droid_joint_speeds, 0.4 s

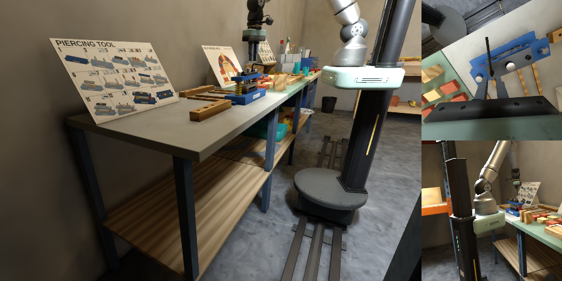R joints 7 31 34 103 -22 52 -102, 518 166 1006, 0 0 -100, 66 75 0, 18. Torso joints 563. Base. Camera 523 1250 1020, 18 -91 -38, -98 -18 -3

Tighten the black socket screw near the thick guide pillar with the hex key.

[-0.06, -0.01, -0.04, 0.06, -0.09, -0.08, 0.06, 0.84, 0.000, 0.000, 0.000, 0.000]
